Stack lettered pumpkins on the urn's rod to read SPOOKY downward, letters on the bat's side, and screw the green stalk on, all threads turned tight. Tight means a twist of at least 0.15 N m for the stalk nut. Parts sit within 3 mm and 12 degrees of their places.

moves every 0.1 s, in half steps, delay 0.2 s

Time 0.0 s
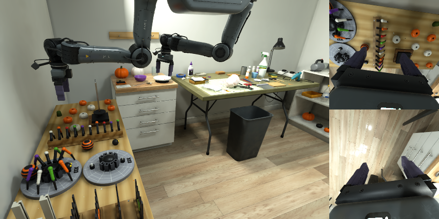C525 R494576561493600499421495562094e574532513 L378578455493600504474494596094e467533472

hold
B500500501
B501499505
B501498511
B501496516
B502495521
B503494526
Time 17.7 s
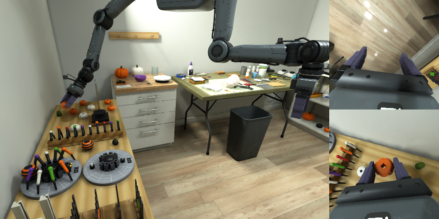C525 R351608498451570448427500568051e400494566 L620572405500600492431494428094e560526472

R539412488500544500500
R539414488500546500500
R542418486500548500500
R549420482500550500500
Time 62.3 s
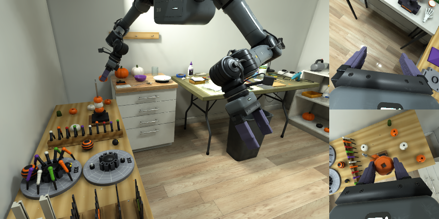C525 R403576523445583489482501598051e425516611 L565572361546577455429500429094e600521451

R524464446500526500500e570576430
R517466447500524503500e536554425
R511474459501518502500e519536435
R506486478500508500500e507516467
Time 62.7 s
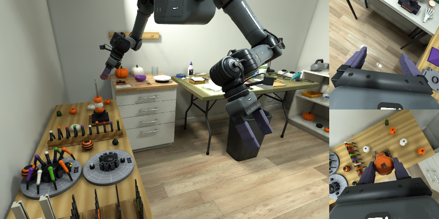C525 R408569513444583499499500600051e443534598 L565572360546577455429500429094e600522451

hold
hold
hold
R476500501
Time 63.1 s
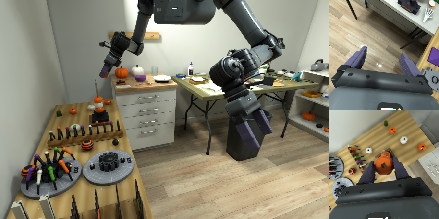C525 R409567509444583503505500600051e444536593 L565572360546577455429500429094e600522452

R450498503500502500500
R441498505
R450500503
R466508501
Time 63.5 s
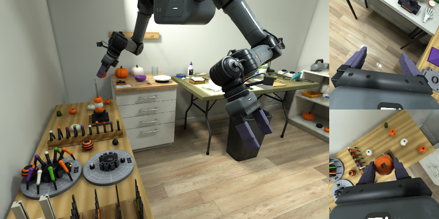C525 R403567509444583503506500600051e443536593 L565572361546577455429500429094e600522452

R482518499
R493524500
R498524501
R503526500
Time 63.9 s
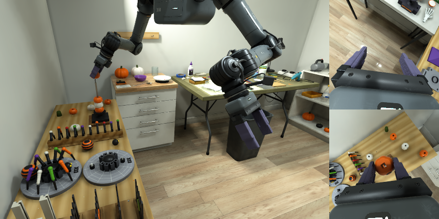C525 R395569510444583503506500600051e441535593 L565572360546577455429500429094e600522452

R502524499
R500522500
R500520500
hold
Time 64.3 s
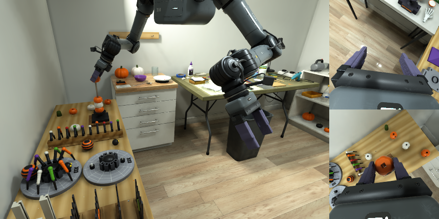C525 R395574510444583503506500600051e436532594 L565572361546577455430500429094e600522452

R501504502
hold
hold
R503524500
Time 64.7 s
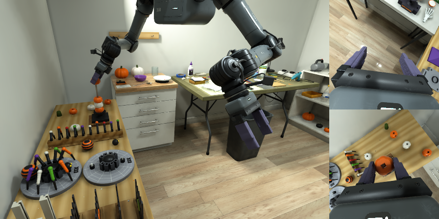C525 R395577510444583503506501600051e434531595 L565572360546577455429500429094e600522452

R502550499
R502566499
R503570500
R501558502
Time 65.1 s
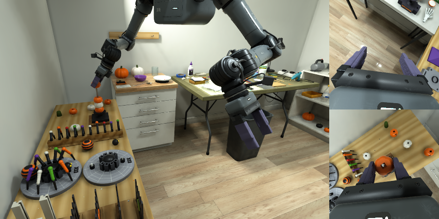C525 R395584510444583503506500600051e429529595 L565572361546577455429500429094e600522452

R500542503
R500530500
R500524500500500500522
R501514502
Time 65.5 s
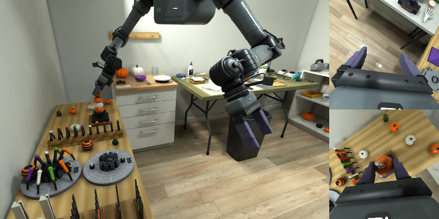C525 R395596510444583503506500600051e417522591 L565572360546577455429500429094e600522452

hold
hold
hold
hold
